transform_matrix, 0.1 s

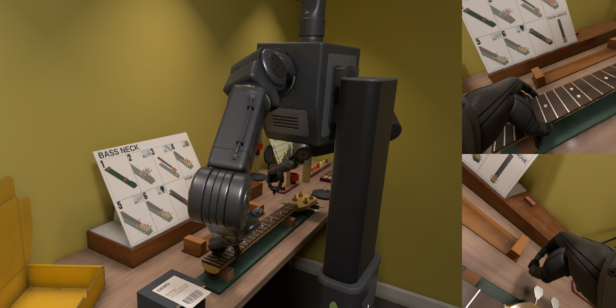R 298 -319 53, 1 1 -100, 100 0 1, 5, tips 13 28 104, 14 52 105, 6 37 53, -8 34 48, -18 34 44. L 197 127 5, 2 -44 -90, -100 -5 0, 34, tips 12 -8 105, 12 -71 105, 5 -38 53, -8 -36 47, -18 -35 43. Base. Camera -350 892 525, 56 -79 -24, -81 -59 3
right matrix: 0.004 1.000 0.012 0.298 1.000 -0.004 0.005 -0.319 0.005 0.012 -1.000 0.053; gripper: 0.005; thumb: 0.013 0.028 0.104; index: 0.014 0.052 0.105; middle: 0.006 0.037 0.053; ring: -0.008 0.034 0.048; little: -0.018 0.034 0.044
left matrix: 0.044 -0.999 0.016 0.197 -0.897 -0.046 -0.440 0.127 0.440 0.005 -0.898 0.005; gripper: 0.034; thumb: 0.012 -0.008 0.105; index: 0.012 -0.071 0.105; middle: 0.005 -0.038 0.053; ring: -0.008 -0.036 0.047; little: -0.018 -0.035 0.043
base: 0.000 0.000 0.000

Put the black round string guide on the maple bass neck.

right matrix: -0.031 1.000 0.004 0.236 1.000 0.031 0.003 -0.348 0.002 0.004 -1.000 0.043; gripper: 0.000; thumb: 0.015 0.039 0.100; index: 0.015 0.041 0.101; little: -0.017 0.034 0.044
left gripper: 0.019; thumb: 0.013 -0.022 0.104; index: 0.014 -0.056 0.104
base: 0.000 0.000 0.001
